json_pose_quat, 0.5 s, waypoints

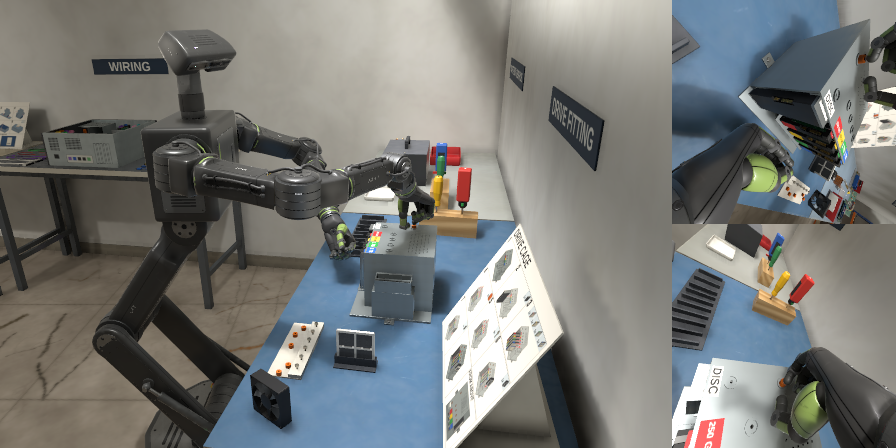R 592 -47 161, 1 1 -100, 63 78 1, 8, tips 18 31 106, 18 63 108, 7 43 74, -10 40 66, -22 39 60. L 408 -63 111, -1 -100 4, -53 4 85, 0, tips 15 -44 124, 21 -54 125, 4 -50 125, -13 -51 121, -28 -53 109. Base. Camera 457 -1319 676, -5 93 -37, 100 4 -3
{"right": {"position": [0.592, -0.047, 0.161], "rotation": [0.002, 0.335, 0.942, 0.006], "gripper": 0.008, "thumb": [0.018, 0.031, 0.106], "index": [0.018, 0.063, 0.108], "middle": [0.007, 0.043, 0.074], "ring": [-0.010, 0.040, 0.066], "little": [-0.022, 0.039, 0.060]}, "left": {"position": [0.408, -0.063, 0.111], "rotation": [0.695, 0.663, -0.197, 0.196], "gripper": 0.000, "thumb": [0.015, -0.044, 0.124], "index": [0.021, -0.054, 0.125], "middle": [0.004, -0.050, 0.125], "ring": [-0.013, -0.051, 0.121], "little": [-0.028, -0.053, 0.109]}, "base": [0.000, 0.000, 0.000]}

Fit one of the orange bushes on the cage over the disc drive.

{"right": {"position": [0.591, -0.048, 0.166], "rotation": [0.002, 0.335, 0.942, 0.007], "thumb": [0.018, 0.030, 0.106], "little": [-0.021, 0.040, 0.059]}, "left": {"thumb": [0.015, -0.048, 0.123], "index": [0.021, -0.051, 0.125]}}
